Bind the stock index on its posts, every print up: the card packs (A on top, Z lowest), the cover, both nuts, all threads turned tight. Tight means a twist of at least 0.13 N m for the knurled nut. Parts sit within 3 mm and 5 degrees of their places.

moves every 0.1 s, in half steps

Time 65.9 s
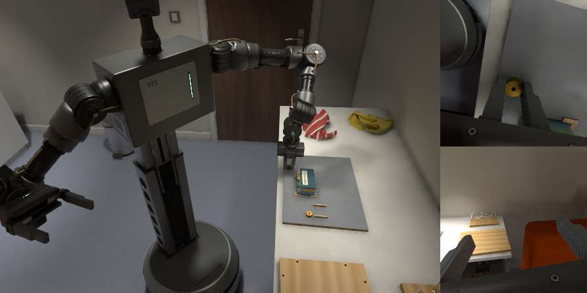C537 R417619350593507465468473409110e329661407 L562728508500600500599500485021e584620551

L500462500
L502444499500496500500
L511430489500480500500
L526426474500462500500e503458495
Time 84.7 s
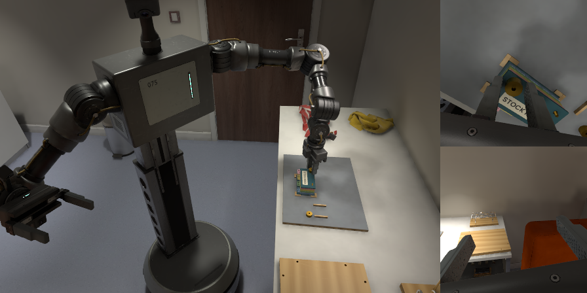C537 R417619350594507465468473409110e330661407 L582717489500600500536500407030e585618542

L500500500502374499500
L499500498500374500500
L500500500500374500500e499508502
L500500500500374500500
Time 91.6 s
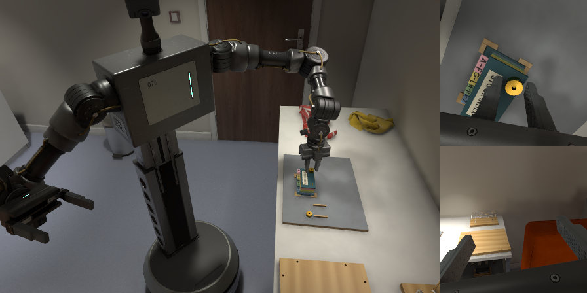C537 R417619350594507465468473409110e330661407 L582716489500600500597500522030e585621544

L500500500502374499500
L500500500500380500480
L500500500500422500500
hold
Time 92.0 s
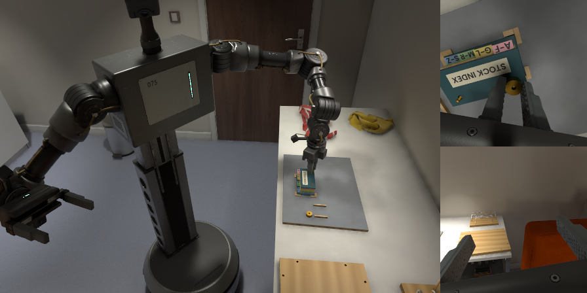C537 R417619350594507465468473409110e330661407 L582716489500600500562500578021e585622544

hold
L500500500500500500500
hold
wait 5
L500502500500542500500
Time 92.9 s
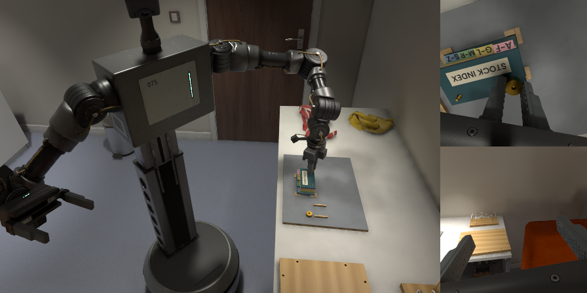C537 R417619350594507465468473409110e330661407 L582716489500600500564500577020e585622544

L500502500500584500500
L500502500500606500500e503488495
L500502500500608500500
L500500500500606500500
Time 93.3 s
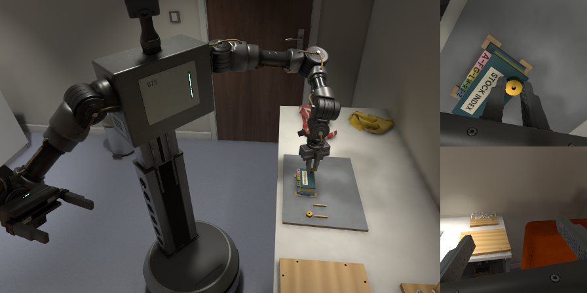C537 R417619350593507465468473409110e330661407 L582716489500600500599500516020e585621543

L500500500500608500500
L500500500500608500500
L500500500500608500500e502488493
L500500500500608500500
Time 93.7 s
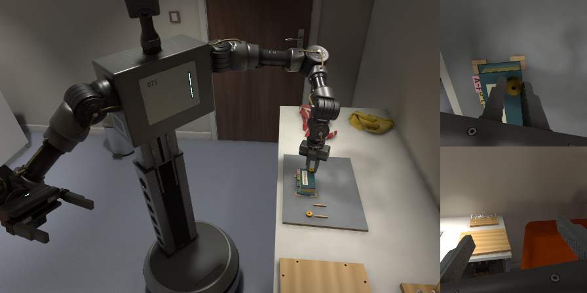C537 R417619350593507465468473409110e330661407 L582716489500600500583500444020e585619543

L500500500500610500500
L500500500500606500500
L500500500500606500500
L500500500500608500500e502486493
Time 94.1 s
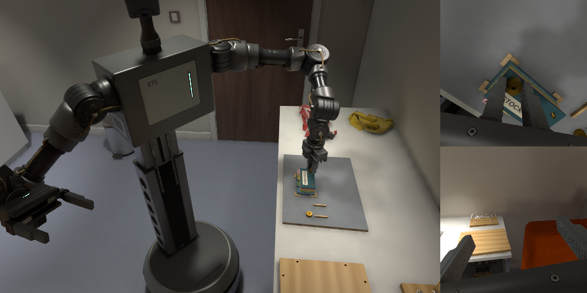C537 R417619350594507465468473409110e330661407 L582717489500600500523500403020e586618542

L500500500500608500500
L500500500500608500500
L500500500500608500500
L500500500500608500500
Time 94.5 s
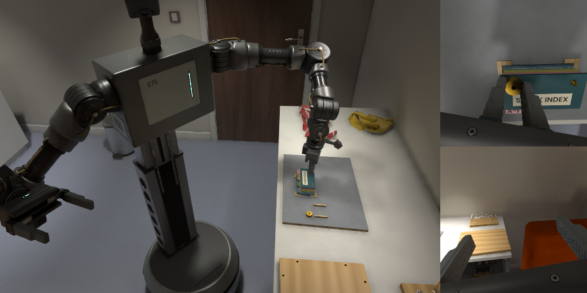C537 R417619350594507465468473409110e330661407 L582717489500600500450500413020e586616541

L500500500500604500500e502488491
L500500500500580500500
L500500500500550500500
L500500500500534500500
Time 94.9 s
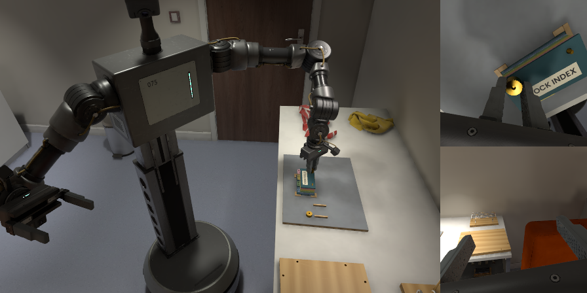C537 R417619350594507465468473409110e330661407 L582717489500600500415500448020e586614540

L500500500500532500500
L500500500500532500500
L500500500500532500500
L500500500500530500500
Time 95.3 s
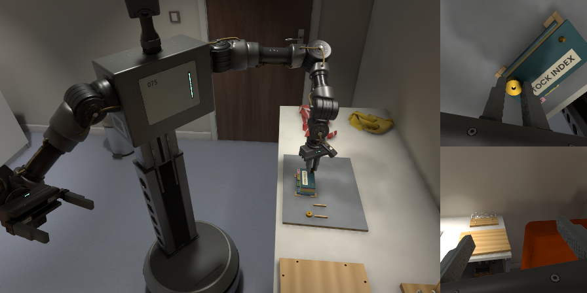C537 R417619350594507465468473409110e330661407 L582717489500600500405500468020e586613540

L500500500500530500500
L500500500500532500500
L500500500500532500500
L500500500500530500500
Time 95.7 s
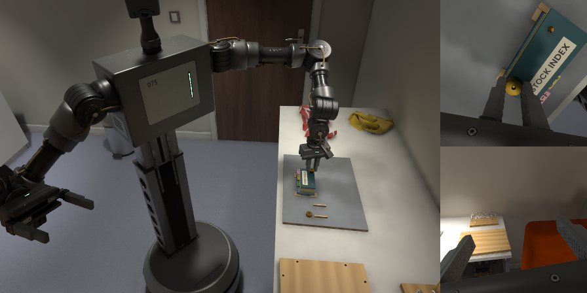C537 R417619350593507465468473409110e330661407 L582717489500600500401500489020e586613540

L500500500500530500500
L500500500500532500500
L500500500500532500500e501492496
L500500500500532500500
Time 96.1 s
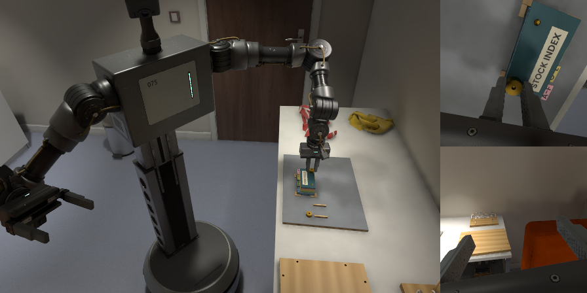C537 R417619350593507465468473409110e330661407 L582717489500600500401500511020e586612539

L500500500500532500500
L500500500500532500500
L500500500500530500500
L500500500500522500500
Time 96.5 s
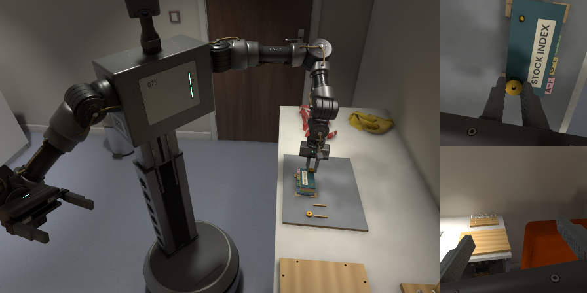C537 R417619350593507465468473409110e330661407 L582717489500600500405500531020e586612539

L500500500500516500500
L500500500500512500500
L500500500500512500500
L500500500500512500500
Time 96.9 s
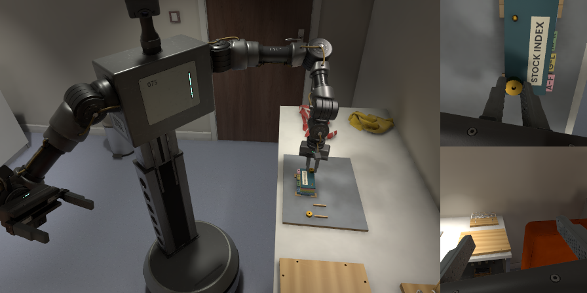C537 R417619350594507465468473409110e330661407 L582717489500600500408500539020e586611539

L500500500500510500500
L500500500500510500500
L500500500500512500500
L500500500500512500500
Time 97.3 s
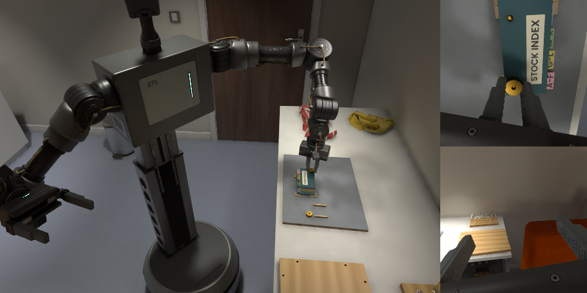C537 R417619350594507465468473409110e330661407 L582717489500600500411500545020e586611538

L500500500500512500500
L500500500500512500500
L500500500500512500500
L500500500500498500500
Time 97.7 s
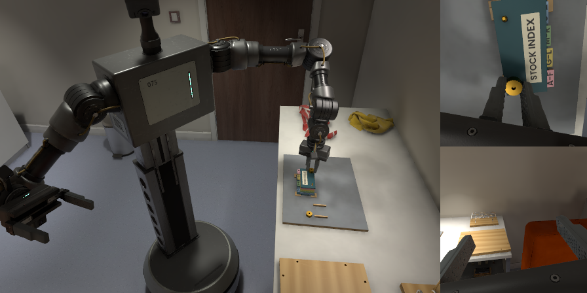C537 R417619350594507465468473409110e330661407 L582717489500600500414500551020e586611538

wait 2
L500500500500498500500
hold
L500500500500498500510
hold
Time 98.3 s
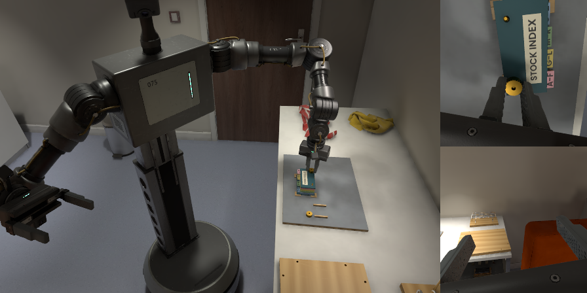C537 R417619350593507465468473409110e330661407 L582717489500600500412500548021e586611538

hold
hold
L500498500
L500490500
L500476500
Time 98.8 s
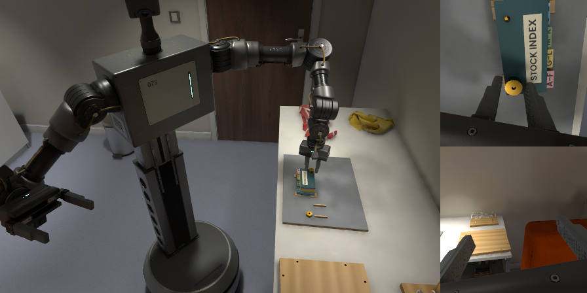C537 R417619350593507465468473409110e330661407 L582716489500600500412500548030e586611539

L500456500
L498442494500496500507
L494432477500482500500
L487438452500462500500
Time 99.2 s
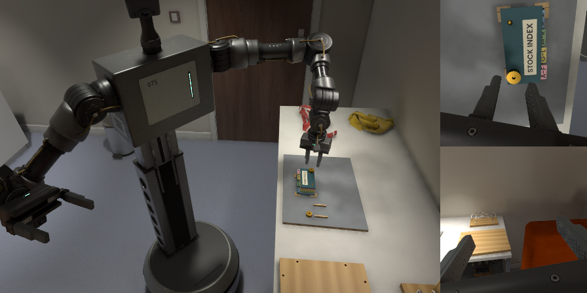C537 R417619351594507465468473409110e330661407 L582705487500600500410500544037e587606540

L482462416500436500500
L475486389502418501500e498498389
L474500379502410501500e488504377
L473500375500408500500
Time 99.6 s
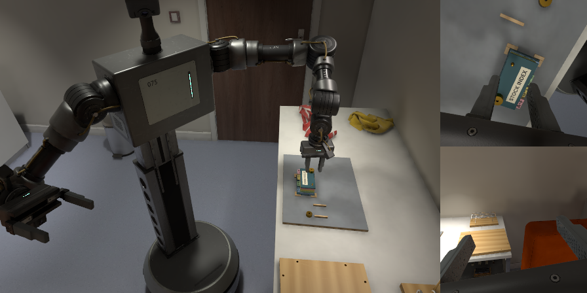C537 R417619350593507465468473409110e330661407 L577700467500600500400500493037e586604521

L472500377499408498500
L472506387499412498500
L477524405500426500500
L484546432500446500500
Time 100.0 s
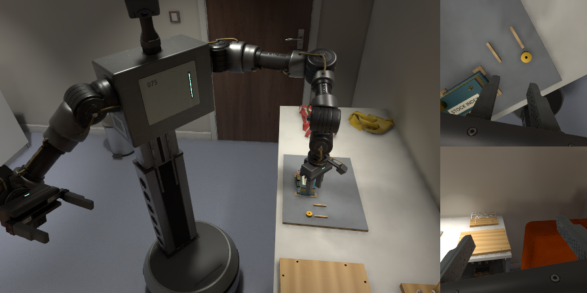C537 R417619350593507465468473409110e330661407 L571702445500600501421500438037e579609499

L492562463498470501500
L497568488
L501564502
L501552504499502498500
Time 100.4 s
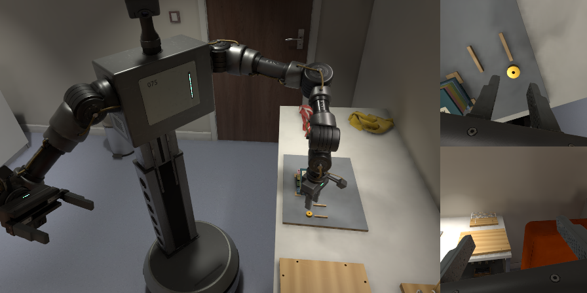C537 R417619350593507465468473409110e330661407 L570715440499600500430500428037e576618494

L501536502
L499520498
L499508498
hold
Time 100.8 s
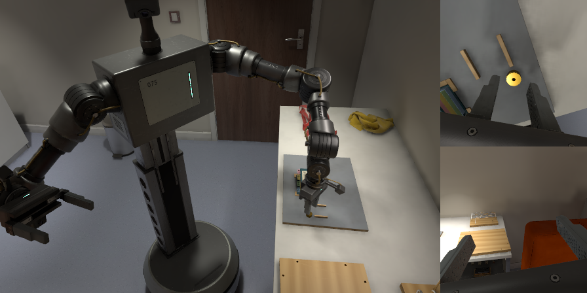C537 R417619350593507465468473409110e330661407 L570720440500600500430500429037e575621493

L501500502
hold
hold
L500506500
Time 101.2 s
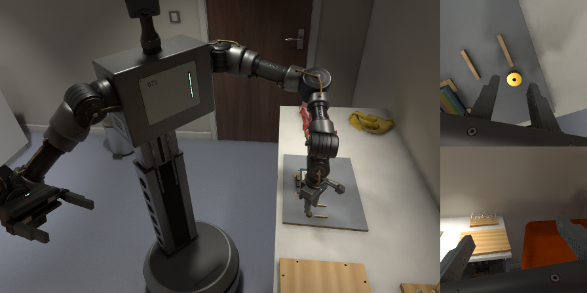C537 R417619350593507465468473409110e330661407 L570720440500600500430500429037e575621493

L498516501
L497528503
L499534502
L498532501
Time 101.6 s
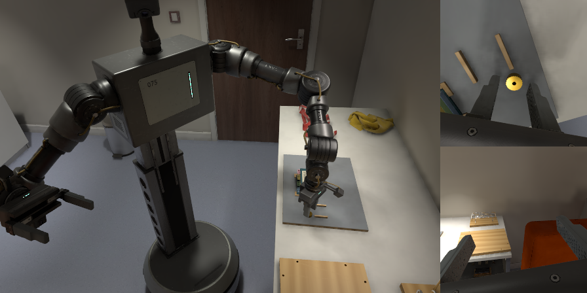C537 R417619350593507465468473409110e330661407 L570725440500600500430500429037e574625492

L500522500
L500512500
hold
hold
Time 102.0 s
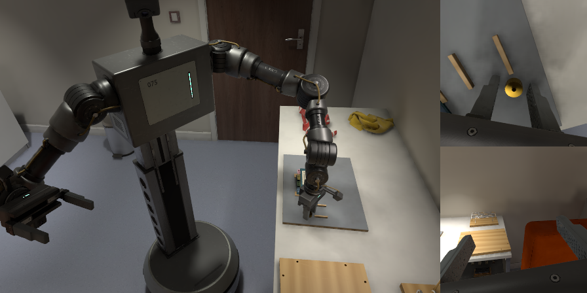C537 R417619350594507465468473409110e330661407 L570728440500600500430500429037e573627492

L500500500500500500473
hold
hold
hold
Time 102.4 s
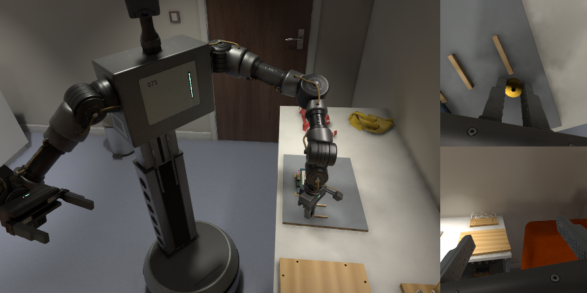C537 R417619350594507465468473409110e330661407 L570728440500600500430500429020e573627492

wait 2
L500490500
L500480500
L500460500
L501444504500496500500
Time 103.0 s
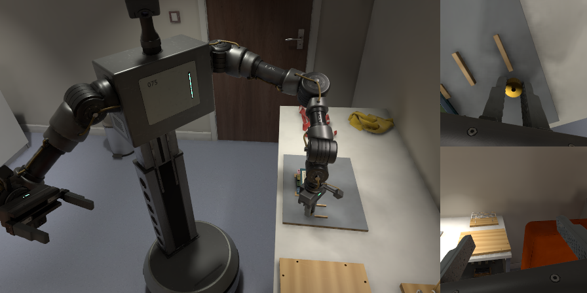C537 R417619350594507465468473409110e330661407 L570725440500600500430500429020e574624492

L506432513500476500500e520456520
L507432525501452502500
L510450537501428502500
L512472544501414502500
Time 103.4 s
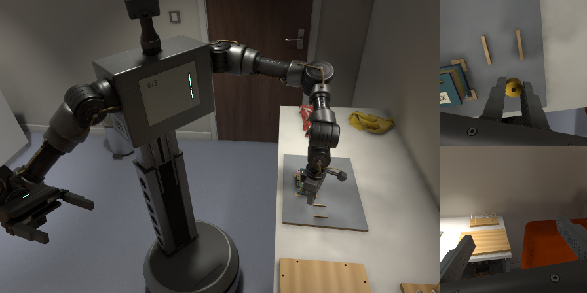C537 R417619350594507465468473409110e329661407 L571712444500600500454500411020e579617499

L513492548502408499500
L514498546502408499500e514500544
L514500544500408500500e513492542
L512500544500406500500e513492542
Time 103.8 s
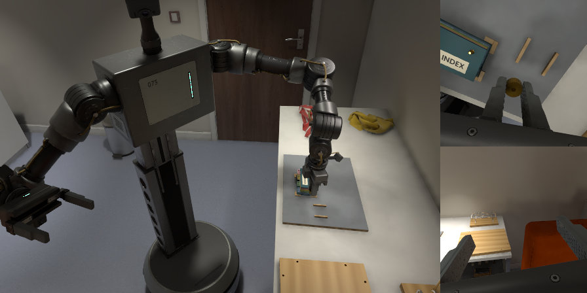C537 R417618350594507465468473409110e330660407 L574711453500600500516500401020e582617508

L512500546500406500500e512502544
L512500546500408500500e510506545
L514500546501406502500e509496543
L512504544501410502500e507498544
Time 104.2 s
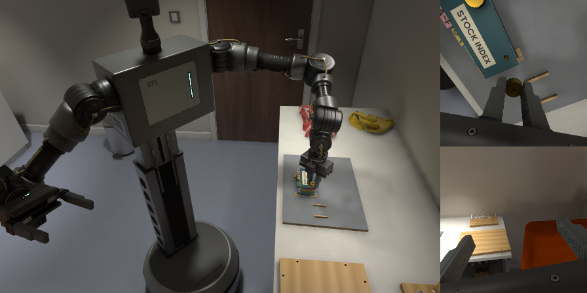C537 R417619350594507465468473409110e330661407 L577711463500600500573500432020e584617518

L510506539500420500500e505504536
L509510533502432499500
L506512521502456499500
L504512509500480500500
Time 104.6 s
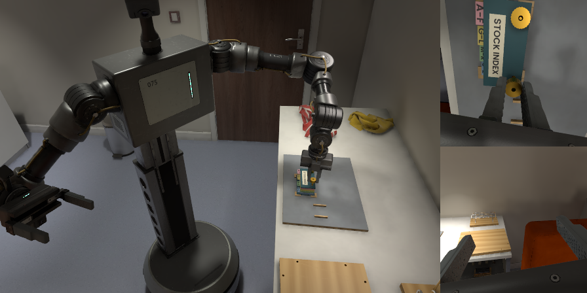C537 R417619350594507465468473409110e330661407 L579712469500600500596500472020e585619524

hold
hold
hold
L498500501
L498504501
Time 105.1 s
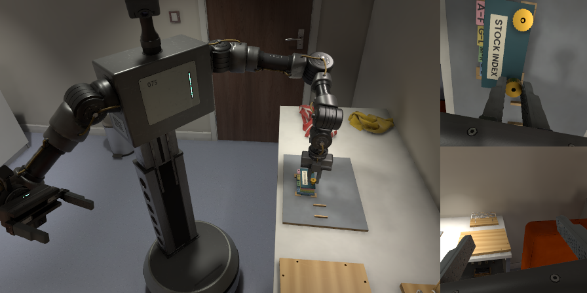C537 R417619350594507465468473409110e330661407 L579714470500600500597500474020e585619524

L498508499
L499508498
L500506500
L500506500
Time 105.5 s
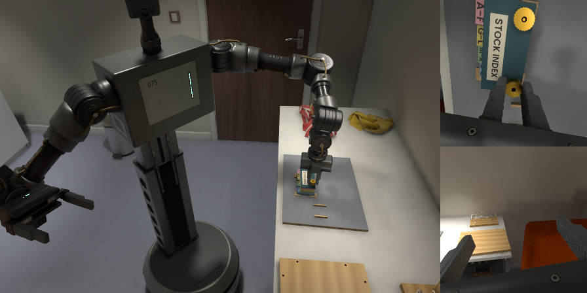C537 R417619350593507465468473409110e330661407 L578715469500600500597500474020e585620524

L500506500
L500508500
L500506500
L500504500
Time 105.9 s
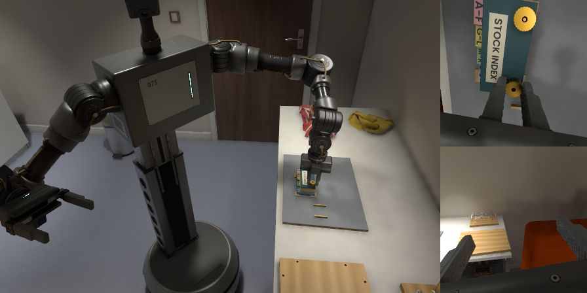C537 R417619350593507465468473409110e330661407 L579717469500600500597500474020e584621524

hold
hold
L500502500500546500500
L500502500500592500500
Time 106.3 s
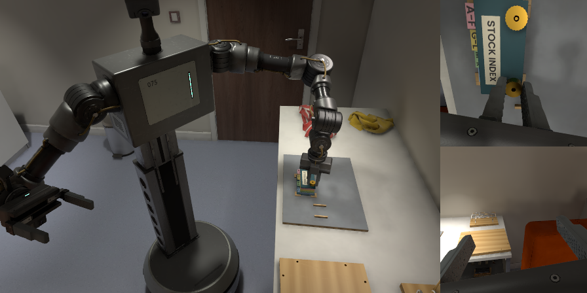C537 R417619350594507465468473409110e330661407 L579717469500600500590500456020e585621523

L500500500500616500500e502482491
L500500500500620500500
L500500500500620500500
L500500500500620500500
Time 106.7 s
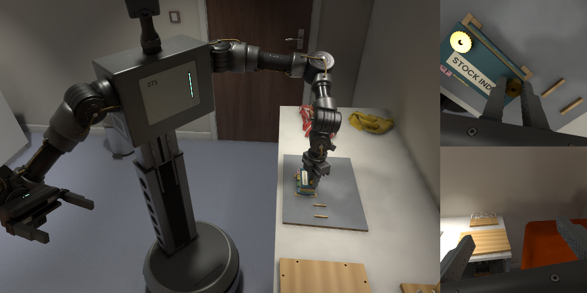C537 R417619350593507465468473409110e330661407 L579717469500600500528500404020e585618522

L500500500500620500500e501480489
L501500502500618500500
L499500502500620500500
L499500502500620500500
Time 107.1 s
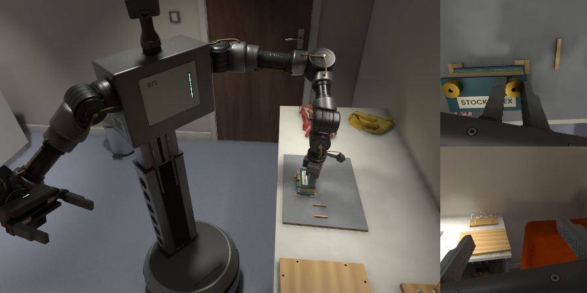C537 R417619350593507465468473409110e329661407 L579717469500600500448500415020e585614520

L501500502500620500500e500482492
L501500502501620502500
L501500502500620500500
L498500501500620500500
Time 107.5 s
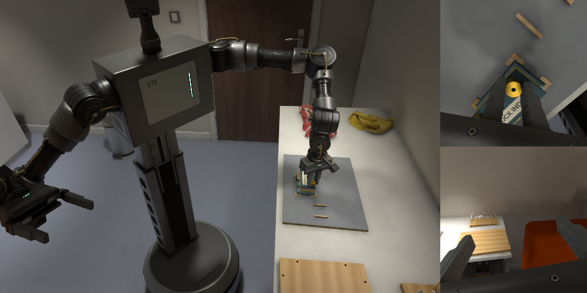C537 R417619350593507465468473409110e330661407 L579717469500600500402500481020e585611518

L500500500500620500500
L501500502501620502500e499492498
L501500502500620500500e501508502
L501500502500620500500
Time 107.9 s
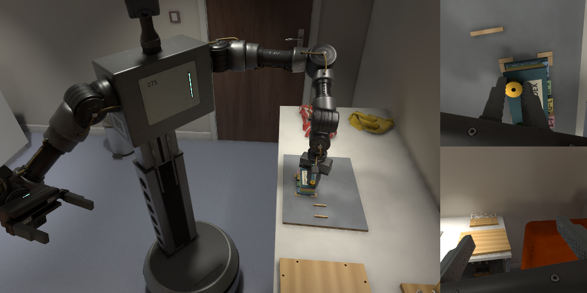C537 R417619350593507465468473409110e330661407 L578717469500600500421500561020e585610518

L501500502500620500500
L501500502500612500510
L500500500500574500500
hold
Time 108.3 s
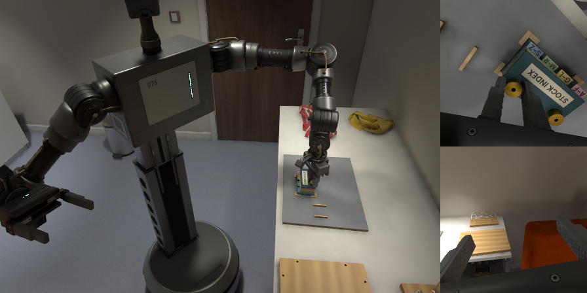C537 R417619350594507465468473409110e330661407 L578717469500600500472500596029e585608517

L500500500500506500500
L500500500500492500500
L500500500500450500500
L500500500500404500500
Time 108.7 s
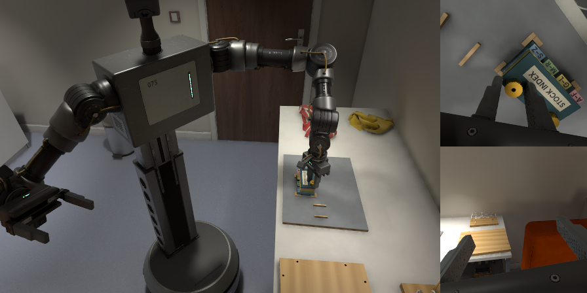C537 R417619350594507465468473409110e330661407 L578717469500600500452500588030e585609517

L501500502500378500500
L500500500500372500500
L500500500500370500500e500516508
L500500500500372500500
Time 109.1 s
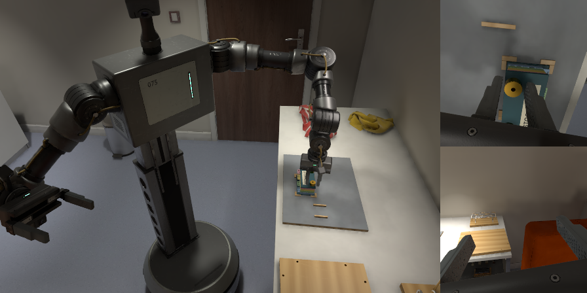C537 R417619350594507465468473409110e330661407 L579717469500600500402500518030e585613520

L500500500500372500500
L500500500500372500500
L500500500500370500500
L500500500500372500500e499512504
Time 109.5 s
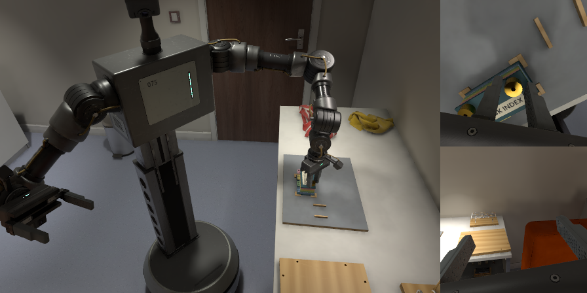C537 R417619350594507465468473409110e330661407 L578717469500600500424500435030e585617522

L500500500500372500500
L500500500500372500500
L500500500500370500500
L500500500500372500500
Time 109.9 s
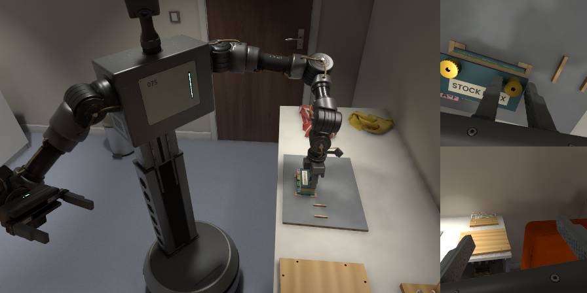C537 R417619350594507465468473409110e330661407 L578717469500600500503500400030e585620523

L501500502500370500500
L500500500500370500500e499512502
L500500500501372502500
L498500501501374502500
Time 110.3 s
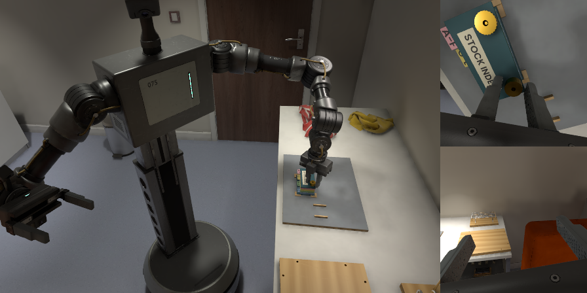C537 R417619350593507465468473409110e330661407 L579717470500600500580500440030e584623525

L498500501502372499500e499502496
L500500500502372499500
L500500500500370500500e499500498
L500500500500370500500e501496502
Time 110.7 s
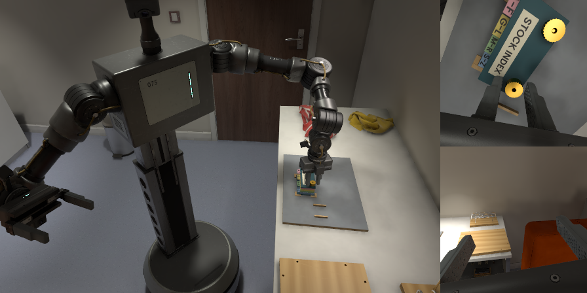C537 R417619350594507465468473409110e330661407 L578717470500600500597500525030e584624525

L500498500500372500500
L500500500500380500480e500502500
L500500500500420500500
L500500500500466500500
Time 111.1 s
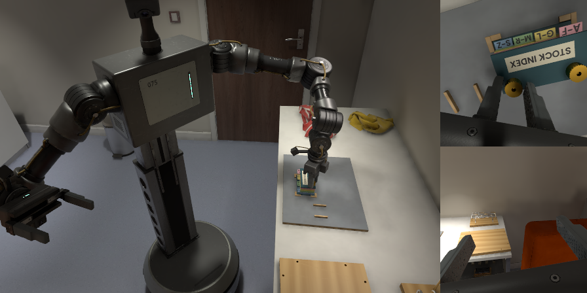C537 R417619350593507465468473409110e330661407 L579717469500600500559500581022e584624525

hold
hold
hold
L500500500500508500500
L500500500500550500500
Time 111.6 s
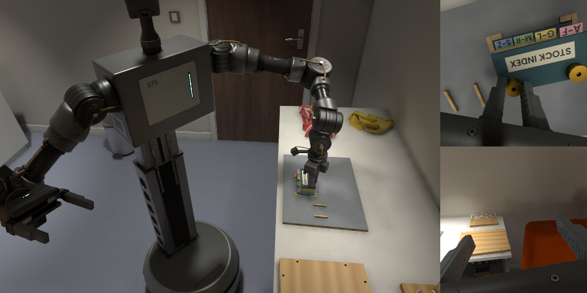C537 R417619350593507465468473409110e330661407 L579717469500600500563500578020e584624525

L500500500500596500500
L500500500500622500500
L500500500500626500500
L500500500500630500500e502480493
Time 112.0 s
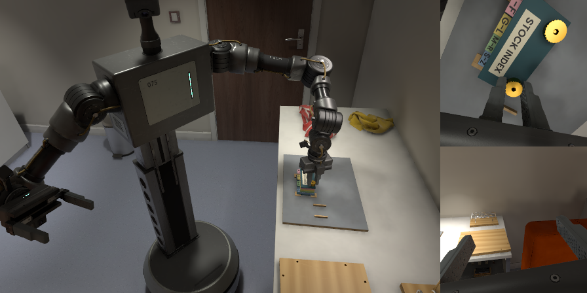C537 R417619350594507465468473409110e330661407 L579717469500600500600500506020e584622524

L500500500500628500500
L500500500500628500500
L500500500500628500500
L500500500500628500500e502480491
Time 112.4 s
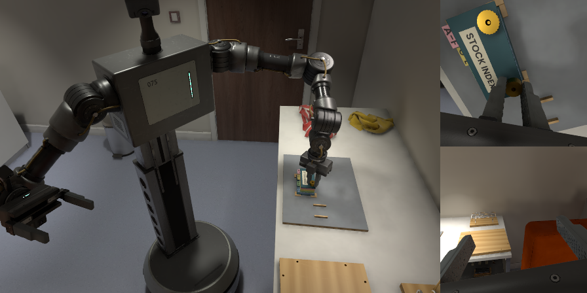C537 R417619350594507465468473409110e330661407 L579717469500600500567500426020e585619523

L500500500500628500500
L500500500500628500500
L500500500500628500500e501482487
L500500500500628500500
